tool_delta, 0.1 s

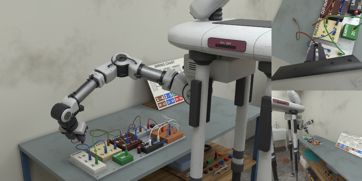R -257 645 1358, 21 78 58, 95 -1 -32, 10. Base. Camera 772, -1 30 95, 100 2 0

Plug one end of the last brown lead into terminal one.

R474501525500504499490 B500500500
